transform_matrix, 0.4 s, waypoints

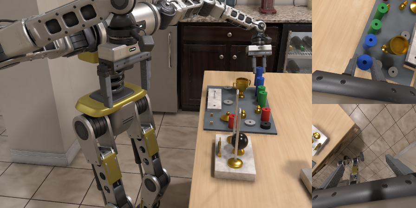R 394 -320 366, 0 0 -100, 0 -100 0, 110. L 308 635 111, 29 -34 -89, -77 -64 -1, 33. Camera 886 -790 668, -59 68 -44, 76 65 -3
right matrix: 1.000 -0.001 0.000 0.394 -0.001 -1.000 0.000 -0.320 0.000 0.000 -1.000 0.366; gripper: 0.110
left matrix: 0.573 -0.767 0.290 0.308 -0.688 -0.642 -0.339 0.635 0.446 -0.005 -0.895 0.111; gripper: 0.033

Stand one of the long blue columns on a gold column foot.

right matrix: 1.000 0.000 0.000 0.394 0.000 -1.000 0.000 -0.320 0.000 0.000 -1.000 0.366
left matrix: 0.599 -0.767 0.230 0.295 -0.717 -0.642 -0.271 0.586 0.355 -0.003 -0.935 0.183; gripper: 0.023
